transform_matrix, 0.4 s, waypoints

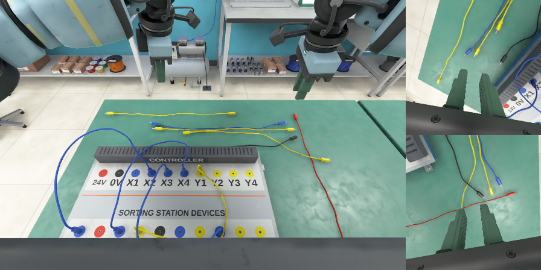R 530 -250 1088, 9 -12 -99, 99 -11 10, 21. L 588 116 1100, 15 15 -98, -95 -24 -19, 19. Base. Head 0 51. Camera 163 0 1361, 63 0 -78, 0 -100 0
right matrix: 0.118 0.989 0.091 0.530 0.987 -0.107 -0.120 -0.250 -0.109 0.104 -0.989 1.088; gripper: 0.021
left matrix: 0.261 -0.953 0.152 0.588 -0.959 -0.238 0.155 0.116 -0.111 -0.186 -0.976 1.100; gripper: 0.019
base: 0.000 0.000 0.000
head: -0.001 0.891

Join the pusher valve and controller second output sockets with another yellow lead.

right matrix: 0.027 0.999 0.045 0.586 0.845 0.001 -0.534 -0.304 -0.534 0.052 -0.844 1.019
left matrix: 0.046 -0.994 0.095 0.596 -0.841 0.013 0.541 0.142 -0.540 -0.105 -0.835 1.022
